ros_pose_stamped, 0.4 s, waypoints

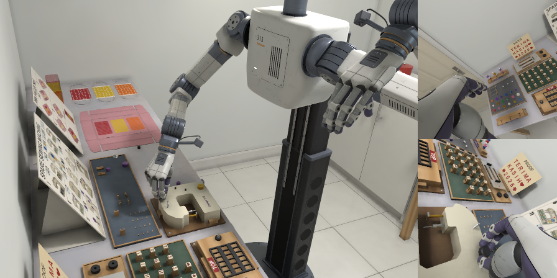R 481 -47 70, 1 1 -100, 81 59 1, 13, tips 15 33 124, 24 60 125, 7 61 125, -10 42 56, -22 42 51. L 320 473 535, 0 0 -100, -100 0 0, 96, tips 15 12 123, 21 -106 124, 4 -106 125, -13 -107 122, -28 -104 102. Base. Camera 939 921 859, -48 -74 -48, -85 53 4
right_pose: {position: {x: 0.4807, y: -0.0465, z: 0.0697}, orientation: {x: 0.451, y: 0.892, z: 0.006, w: 0.001}}
right_gripper: {position: 0.0132}
right_thumb: {thumb_x: 0.0146, thumb_y: 0.0325, thumb_z: 0.1242}
right_index: {index_x: 0.0244, index_y: 0.0600, index_z: 0.1254}
right_middle: {middle_x: 0.0067, middle_y: 0.0614, middle_z: 0.1252}
right_ring: {ring_x: -0.0101, ring_y: 0.0425, ring_z: 0.0560}
right_little: {little_x: -0.0220, little_y: 0.0420, little_z: 0.0510}
left_pose: {position: {x: 0.3200, y: 0.4727, z: 0.5348}, orientation: {x: -0.708, y: 0.707, z: 0.000, w: 0.000}}
left_gripper: {position: 0.0960}
left_thumb: {thumb_x: 0.0150, thumb_y: 0.0120, thumb_z: 0.1231}
left_index: {index_x: 0.0211, index_y: -0.1057, index_z: 0.1242}
left_middle: {middle_x: 0.0040, middle_y: -0.1062, middle_z: 0.1253}
left_ring: {ring_x: -0.0126, ring_y: -0.1069, ring_z: 0.1215}
left_little: {little_x: -0.0282, little_y: -0.1044, little_z: 0.1022}
base: {forward: 0.0000, left: 0.0000, turn_left: 0.000}

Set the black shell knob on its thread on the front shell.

right_pose: {position: {x: 0.4812, y: -0.0472, z: 0.0687}, orientation: {x: 0.759, y: 0.651, z: 0.007, w: 0.001}}
right_gripper: {position: 0.0000}
right_thumb: {thumb_x: 0.0176, thumb_y: 0.0455, thumb_z: 0.1202}
right_index: {index_x: 0.0227, index_y: 0.0532, index_z: 0.1233}
right_middle: {middle_x: 0.0063, middle_y: 0.0551, middle_z: 0.1226}
right_ring: {ring_x: -0.0103, ring_y: 0.0427, ring_z: 0.0558}
right_little: {little_x: -0.0216, little_y: 0.0420, little_z: 0.0509}
left_pose: {position: {x: 0.3199, y: 0.4728, z: 0.5348}, orientation: {x: -0.708, y: 0.707, z: 0.000, w: 0.000}}
base: {forward: 0.0001, left: 0.0001, turn_left: 0.000}
